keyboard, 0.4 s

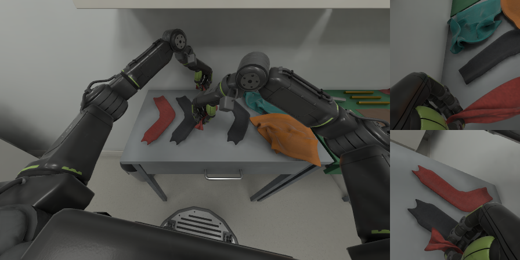R 28 334 323, 0 100 0, -88 0 48, 1, tips 16 42 122, 21 58 125, 4 58 124, -12 55 122, -27 57 110. L 34 336 531, 1 100 0, -91 1 -42, 1, tips 16 -43 121, 21 -59 125, 4 -61 124, -12 -57 122, -28 -59 109. Base. Head 10 50. Camera 1192, 0 77 64, 100 0 0

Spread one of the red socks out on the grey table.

R> a54 f2 q1 x1 L> a57 f2 q1 x1
